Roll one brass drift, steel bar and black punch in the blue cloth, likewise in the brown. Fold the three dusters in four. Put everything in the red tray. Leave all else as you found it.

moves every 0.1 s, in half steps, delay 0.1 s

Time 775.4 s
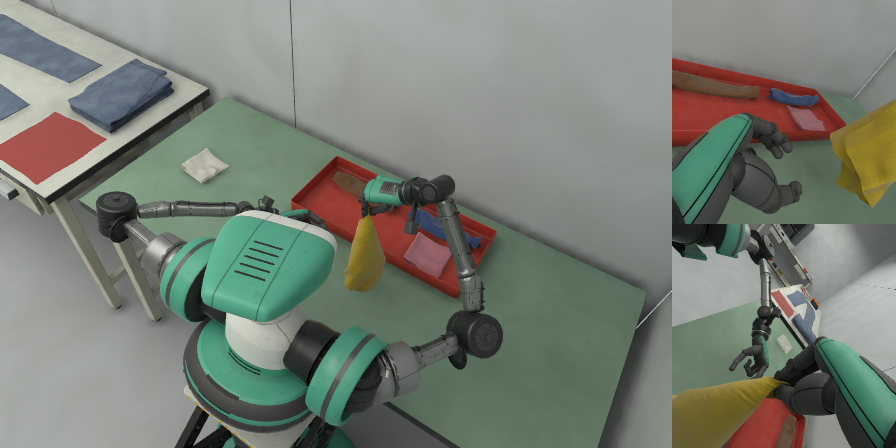C548 R524727468483594528409474532000t516547624i525553626m506546625r490543556l478542551e581743393 L493778487569550447439500421036t515479624i524428626m506428625r490460566l479461559e366737470

hold
hold
hold
hold
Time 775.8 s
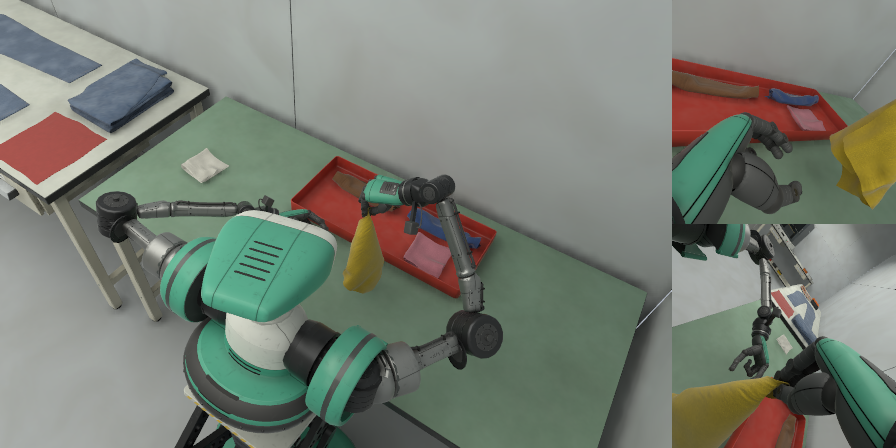C548 R524727468483594528409474532000t516547624i525553626m506546625r490543556l478542551e581743393 L493778487569550447439500421036t515479624i524428626m506428625r490460566l479461559e366737470

hold
hold
hold
hold
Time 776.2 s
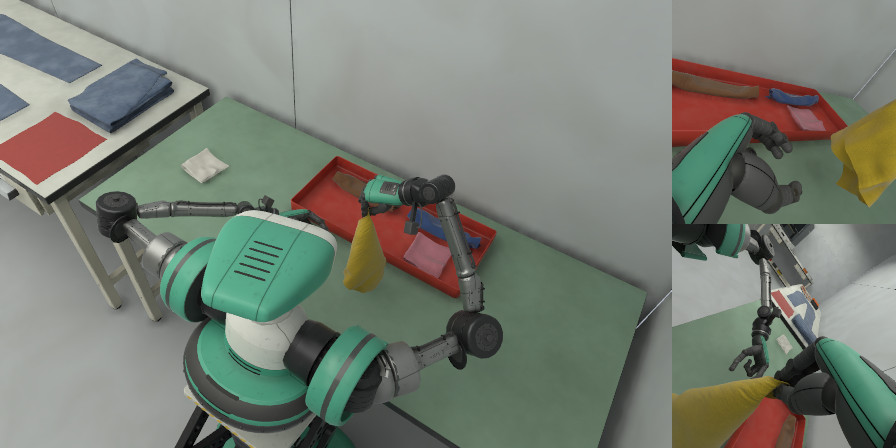C548 R524727468483594528409474532000t516547624i525553626m506546625r490543556l478542551e581743393 L493778487569550447439500421036t515479624i524428626m506428625r490460566l479461559e366737470

hold
hold
hold
hold
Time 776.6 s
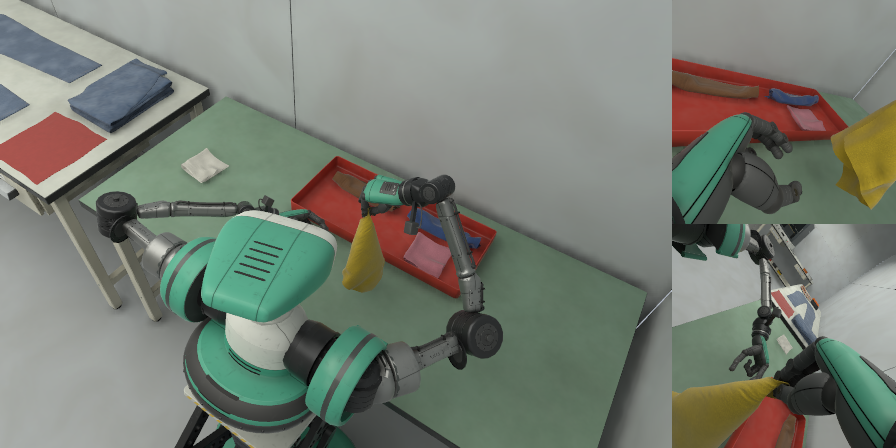C548 R524727468483594528409474532000t516547624i525553626m506546625r490543556l478542551e581743393 L493778487569550447439500421036t515479624i524428626m506428625r490460566l479461559e366737470

hold
hold
hold
hold
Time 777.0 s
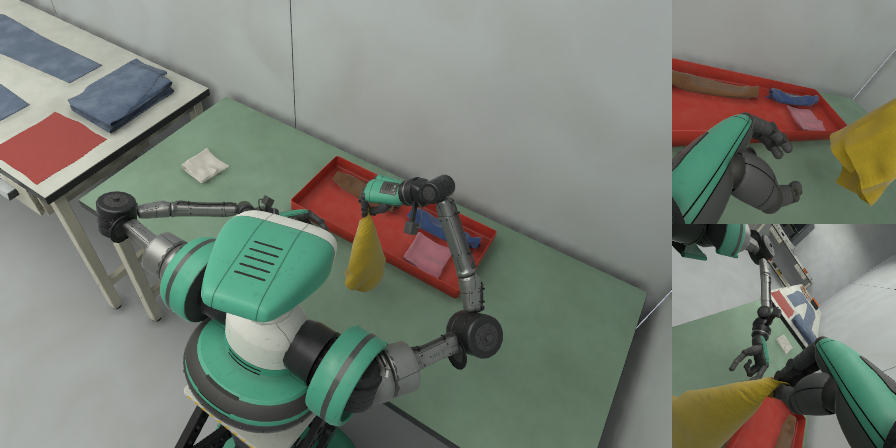C548 R524727468483594528409474532000t516547624i525553626m506546625r490543556l478542551e581743393 L493778487569550447439500421036t515479624i524428626m506428625r490460566l479461559e366737470

hold
hold
hold
hold
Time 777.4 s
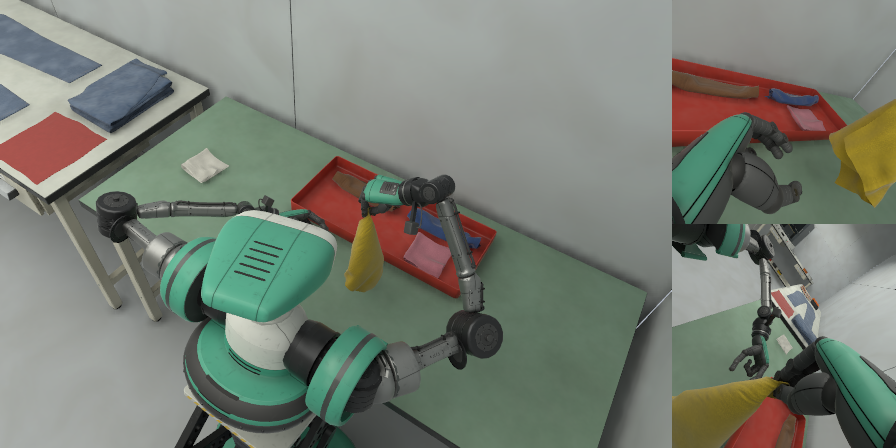C548 R524727468483594528409474532000t516547624i525553626m506546625r490543556l478542551e581743393 L493778487569550447439500421036t515479624i524428626m506428625r490460566l479461559e366737470

hold
hold
hold
hold
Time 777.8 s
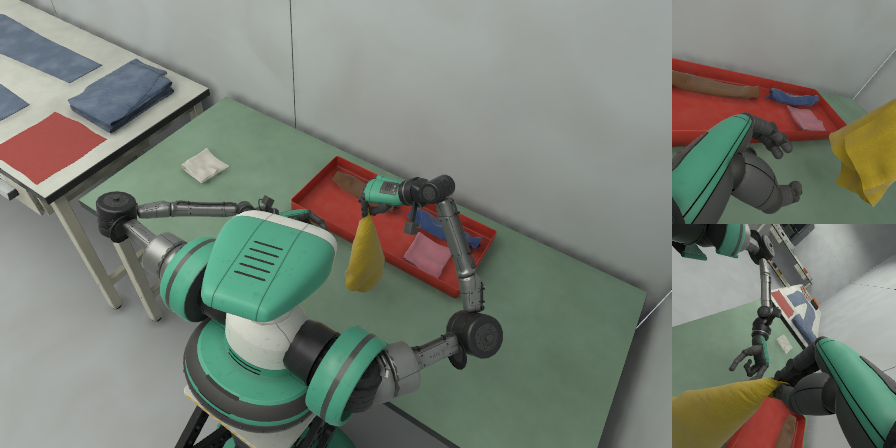C548 R524727468483594528409474532000t516547624i525553626m506546625r490543556l478542551e581743393 L493778487569550447439500421036t515479624i524428626m506428625r490460566l479461559e366737470

hold
hold
hold
hold
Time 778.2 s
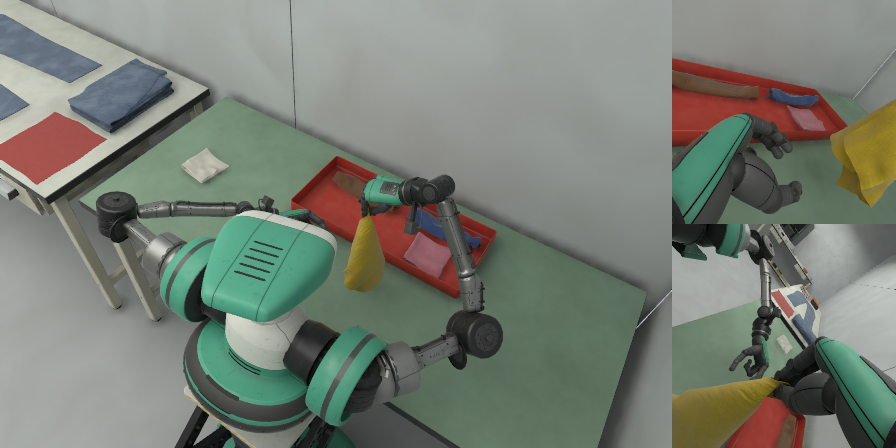C548 R524727468483594528409474532000t516547624i525553626m506546625r490543556l478542551e581743393 L493778487569550447439500421036t515479624i524428626m506428625r490460566l479461559e366737470

hold
hold
hold
hold
